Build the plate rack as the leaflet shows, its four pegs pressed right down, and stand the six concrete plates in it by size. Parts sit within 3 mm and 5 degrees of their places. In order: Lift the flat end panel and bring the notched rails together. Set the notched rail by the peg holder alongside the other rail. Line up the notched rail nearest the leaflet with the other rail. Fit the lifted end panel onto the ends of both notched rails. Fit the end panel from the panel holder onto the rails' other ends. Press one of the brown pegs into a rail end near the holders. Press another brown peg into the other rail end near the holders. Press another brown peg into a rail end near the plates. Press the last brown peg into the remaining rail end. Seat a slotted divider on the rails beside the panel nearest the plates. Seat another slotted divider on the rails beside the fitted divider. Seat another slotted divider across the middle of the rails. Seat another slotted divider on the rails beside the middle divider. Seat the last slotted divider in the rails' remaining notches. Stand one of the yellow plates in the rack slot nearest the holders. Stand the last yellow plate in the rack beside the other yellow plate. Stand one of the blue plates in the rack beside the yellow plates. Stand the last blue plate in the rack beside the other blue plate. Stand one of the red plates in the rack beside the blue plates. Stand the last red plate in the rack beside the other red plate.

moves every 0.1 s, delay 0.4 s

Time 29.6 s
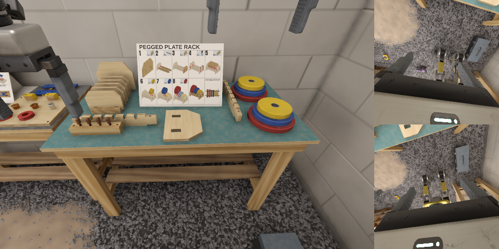C540 R522514316500600500600500504110e576474270 L436543305500600500600500503110e392484248 E498540

R500481500e500480500 L500481500e500480501
R500483500e501480500 L500482500e499480501
R500486500e502480501 L500486500e499481501
R500491500e501487501 L500491500e499487501
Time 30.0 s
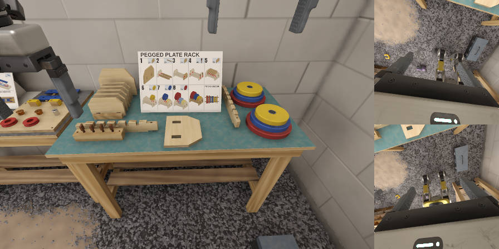C540 R522514316500600500600500504110e576474270 L436544305500600500600500503110e392484248 E498540

hold
hold
R500499500
hold
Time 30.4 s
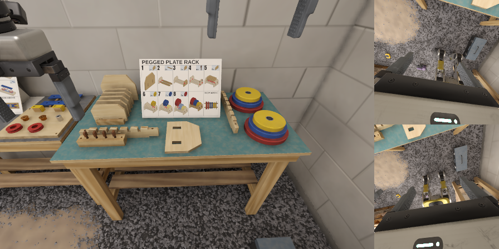C539 R522516316500600500600500504110e576474271 L436546305500600500600500504110e392484249 E498540

hold
hold
L498500500
L493500499
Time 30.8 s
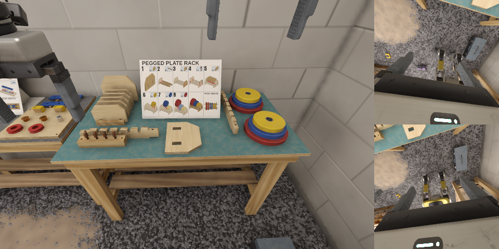C540 R522516316500600500600500504110e576474270 L436545305500600500600500503110e392484249 E498540

L486500498501499501500
L479500496502498502500e493503485
L473501494502498502500e491504481
L470502492501498501500e487508479
L467505490501498501500e485512477
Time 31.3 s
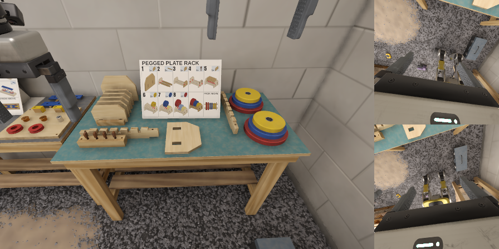C540 R522516316500600500600500504110e576474270 L432545304499600501600501504110e390485247 E498540

L465508487e484516475
L466511485e483520475
L469515484500501500500e483523476
L474519484499503499500e484527478
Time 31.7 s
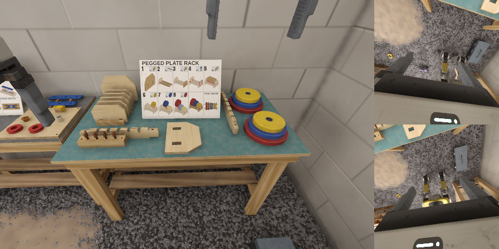C540 R522516316500600500600500504110e576474270 L420547301498600503600502507110e384489238 E498540

L480523484498505498500e485530483
L486526485498508498500
L493528487499510497500e487537491
L500529490498512497500e488538497
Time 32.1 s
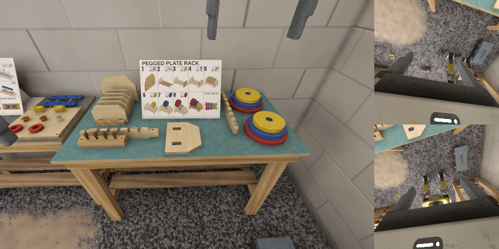C539 R522516316500600500600500504110e576474271 L407553294499600503600501505110e377499227 E498540

L506528493498514498500e490538503
L511526496499516498500e493535508
L515523499500518499500e495532512
L517520501500518500500e496528517
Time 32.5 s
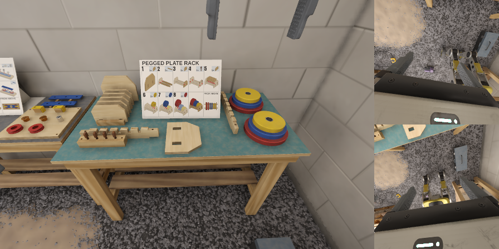C539 R522515316500600500600500504110e576474271 L403565289504600501599496490110e371515223 E498540

L519518503500518500500
L519514504501518501500
Re500500500 L518511503501517502500e501517520
L516508504501515502500e501511518
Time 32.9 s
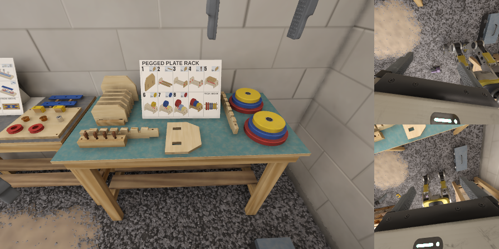C540 R522515316500600500600500504110e576474270 L410576288506600499593494465110e369529228 E498540

L513505504501513502500e502507517
L511505502501510502500e502506513
L508503502501508502500e502503511
L505502502501505501500e502502507
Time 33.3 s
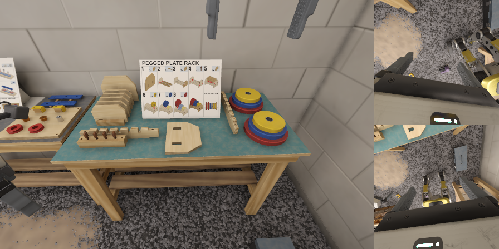C540 R522516316500600500600500504110e576474270 L417581290503600499581497442110e369537236 E498540

hold
L501500500500501500500
hold
hold
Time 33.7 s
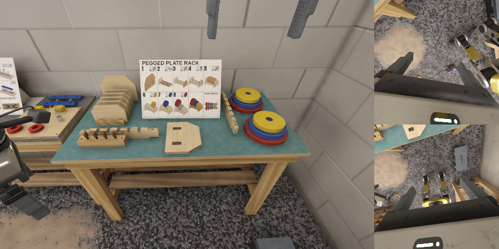C540 R522516316500600500600500504110e576474270 L421583291500600500573500432110e370539241 E498540

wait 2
R498501500500500501500
R493503500499501504500
R488505499498502507500
R484506498497503510500
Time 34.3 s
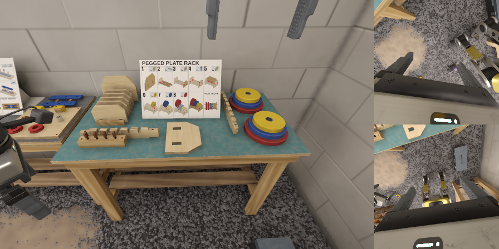C540 R522516316500600500600500504110e576474270 L421582291500600500573500431110e370539242 E498540

R480506497496504513500
R475506496494505516500
R470505495493507518500
R467501494491509521500
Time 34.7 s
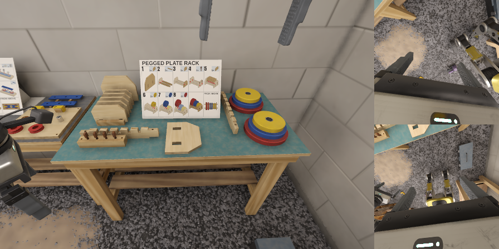C540 R516518315488599497599512500110e578475272 L421583291500600500573500431110e370539242 E498540

R465497493488511523500
R464492493485513525500
R465487494482515526500
R467480497478517527500
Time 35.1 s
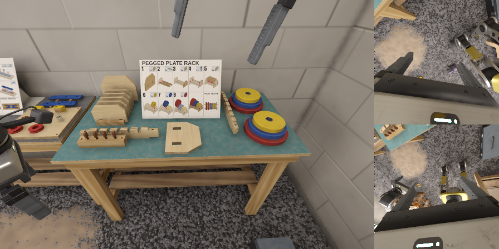C540 R504519313463592489593535488110e581480276 L421583291500600500573500431110e370539242 E498540

R471474500475519528500e517525512
R476469506471521529500e519528510
R484465512467522529500e519528508
R492464520463523528500e519529507
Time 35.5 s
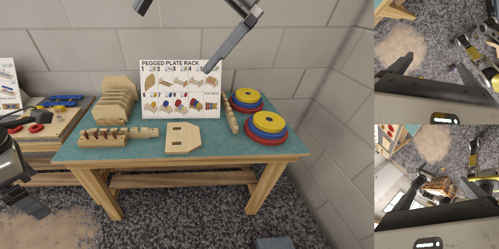C540 R487512311424562479563560451110e587487281 L421582291500600500573500431110e370539242 E498540

R501465528460523527500e519530505
R512470536457523527500
R521479542454523527500
R530489547452522526500
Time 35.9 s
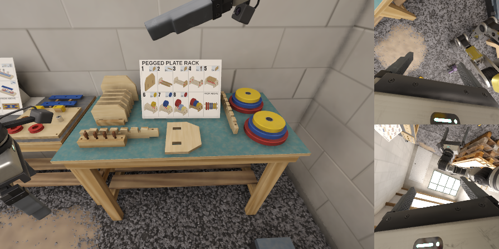C540 R481499316403521487521545413110e595499285 L421583291500600500573500431110e370539242 E498540

R537501550450522525500
R542515549450522524500
R547529545450521523500
R550542540450521522500
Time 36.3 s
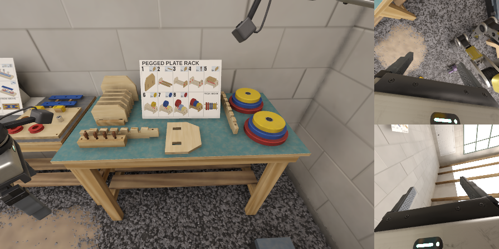C540 R490489334404484521483477404110e603512285 L421583291500600500573500431110e370539241 E498540

R550553531450521521500
R549562520451522519500
R548568508453522517500e514520483
R545571496454522515500e512519484
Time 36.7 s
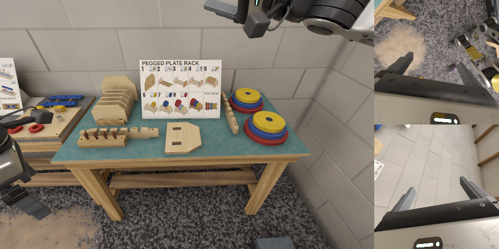C540 R510501354424487564479412458110e610525280 L421583291500600500573500431110e370539241 E498540

R543572484456522512500e512516481
R540569474458522510500e511512481
R537564465460521507500e510510481
R534558458463520504500e508508482
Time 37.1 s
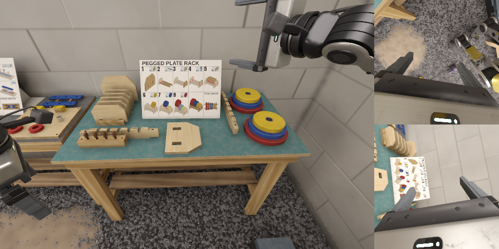C540 R531531358448525581504405532110e617534273 L421583291500600500573500431110e370539241 E498540

R532552453465520502500e507507483
R529545450468519500500e506504485
R527537449471517498500e505502485
R525528451473515496500e505501487
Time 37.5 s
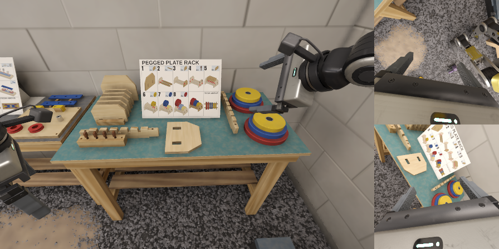C540 R547559343467567567531441575110e621539264 L421583291500600500573500431110e370539241 E498540

R522522453476513495500e504500489
R519517456479511495500e502501491
R517512461482510495500
R515508466485508495500
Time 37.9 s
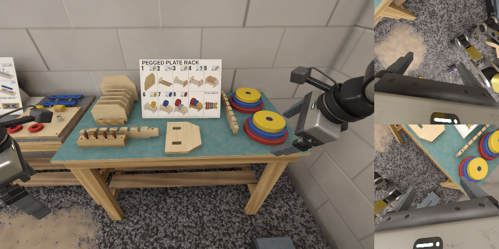C539 R561577318485593533554480582110e624539257 L421583291500600500573500431110e370539242 E498540

R513505472487506495500
R510503478490505496500
R507502484493504497500
R504501490496502498500
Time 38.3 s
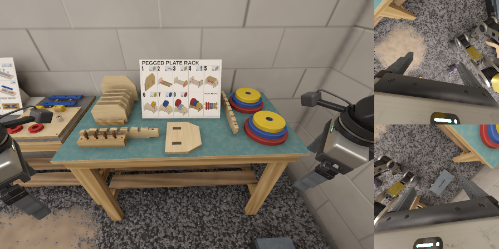C540 R568581303494599512564495577110e626538252 L421582291500600500573500431110e370539242 E498540

R502501496498501499500
hold
hold
hold
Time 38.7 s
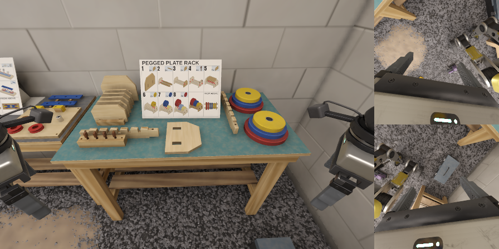C540 R571582295500600501568500573110e626538250 L421582291500600500573500431110e370539242 E498540

B504500504
B515500514
B530501526
R499501503 L499501502 B543501538
B552502547
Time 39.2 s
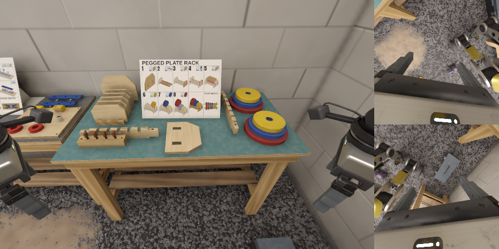C539 R571582295500600500569500573110e626538251 L421582291500600500573500431110e370539242 E498540

B557503552
B558503553
L499501500 B555503550
B549502544
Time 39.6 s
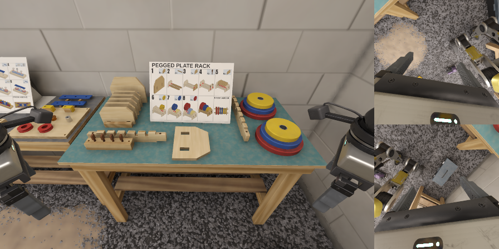C539 R571582296499600500569500573110e626538250 L421582291500600500573500431110e370539241 E498540

B538501535
R500499499 B525501523
L501499498 B511500509
R500499498 L501499499 B506500494
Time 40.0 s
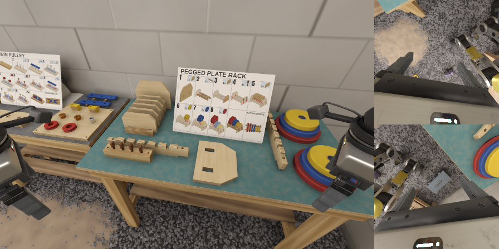C540 R571583295500600500569500573110e626538254 L421582290500600500573500431110e369539241 E498540

B513500479
R501501500 B526499464
L500501503 B537498450
R501501501 B545498440
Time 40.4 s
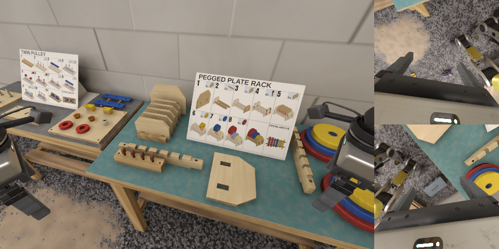C540 R571582295500600500569500573110e627538249 L421582290500600500573500431110e370539242 E498540

R501500500 L501500501 B550497434
B551497431
B550497432
B546497438
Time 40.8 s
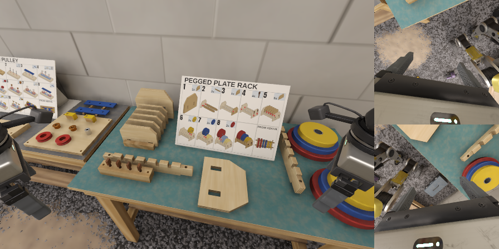C539 R571582295500600500569500573110e626538250 L421582291500600500573500431110e370539242 E498540

B539498447
B530499458
B519499472
B508499488
